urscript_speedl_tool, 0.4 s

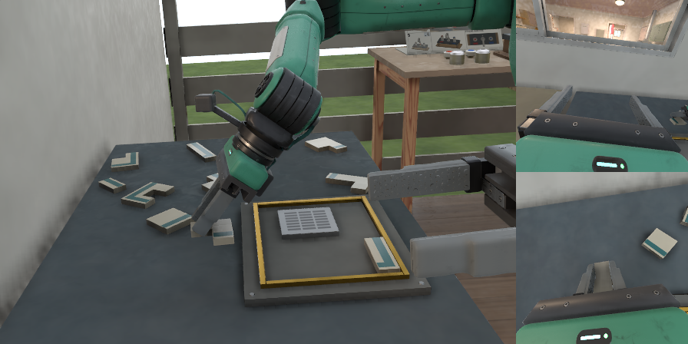R -97 342 699, -62 78 -9, -14 0 99, 28. L 88 159 320, -100 7 -1, -1 7 100, 110. Base. Camera 414, -2 36 93, 100 5 0

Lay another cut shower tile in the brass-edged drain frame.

speedl(in_tool([-0.165, -0.059, -0.131, -0.06, 0.00, 0.07]), a=5) # right
rq_move(214) # right
speedl(in_tool([0.000, 0.000, 0.000, 0.00, 0.00, 0.00]), a=5) # left
rq_move(0) # left
set_base([0.000, 0.000, 0.000])
